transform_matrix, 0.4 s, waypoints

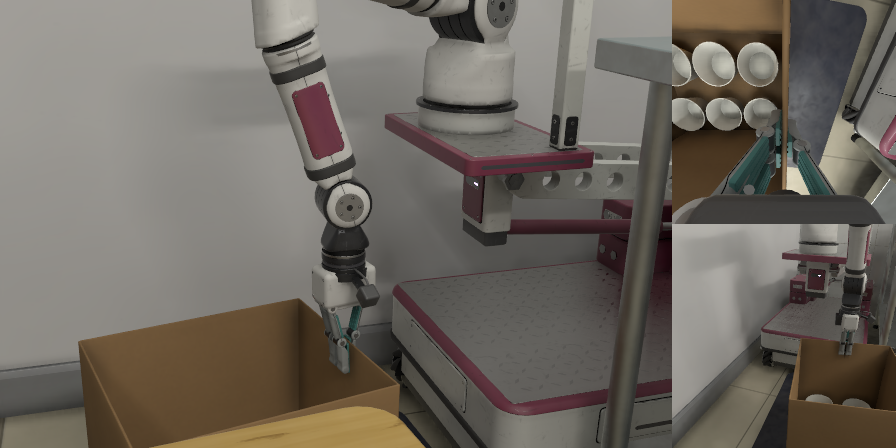R 635 184 324, -2 1 -100, -98 -19 2, 4. Camera 978 1239 909, -28 -91 -32, -96 29 1
matrix: 0.185 -0.982 -0.021 0.635 -0.983 -0.186 0.010 0.184 -0.014 0.018 -1.000 0.324; gripper: 0.004

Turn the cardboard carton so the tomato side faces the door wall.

matrix: 0.467 -0.884 -0.019 0.649 -0.884 -0.467 0.004 0.130 -0.013 0.015 -1.000 0.324; gripper: 0.000
